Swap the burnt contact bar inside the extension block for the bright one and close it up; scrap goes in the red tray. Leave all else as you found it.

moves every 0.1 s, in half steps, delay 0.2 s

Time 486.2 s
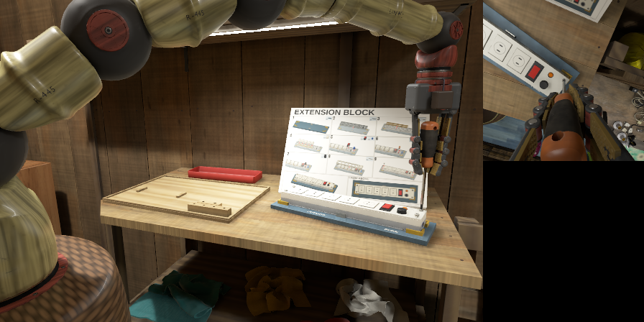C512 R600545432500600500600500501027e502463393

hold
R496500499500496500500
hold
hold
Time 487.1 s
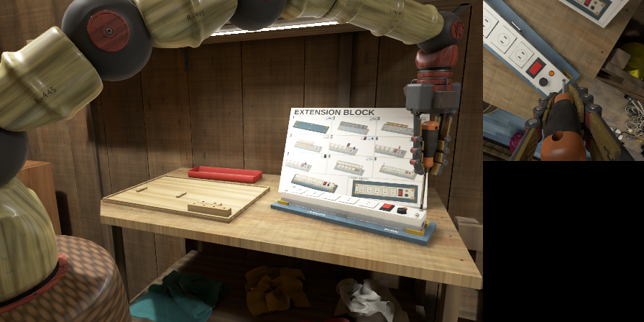C512 R600544432500600500599500513027e502462393

hold
hold
hold
R495494497500464498500
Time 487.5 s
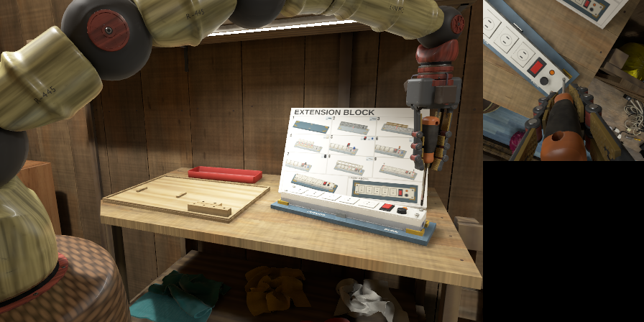C512 R600542432500600500599500513027e502462393

R493494494500426498500
R493494492500406500500
R493496492498398500500
R495496495498392500500
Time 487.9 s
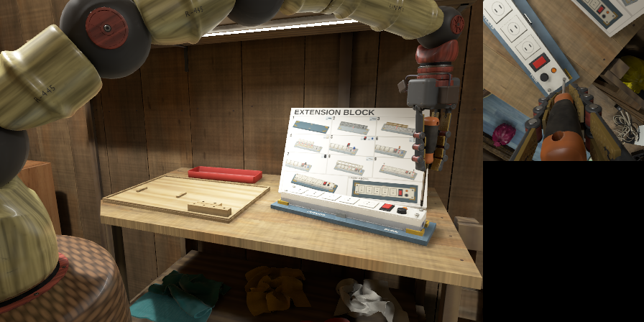C512 R599542432501600501588499547027e501461392

R493494496498390500500
R493496496500390500500
R491496496500390500500
R491496496500390500500
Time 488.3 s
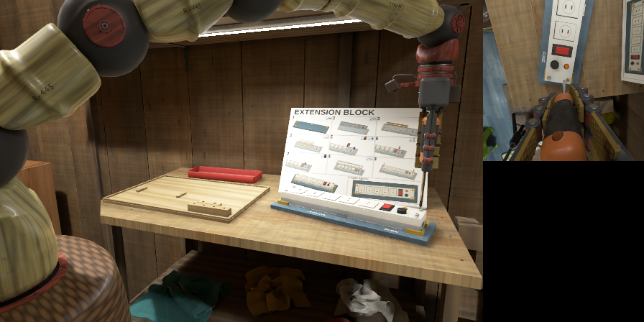C512 R599542431501600500527500596027e501460392

R489494495498390500500
R489494495498390500500
R488494497500390500500
R486496497500390500500
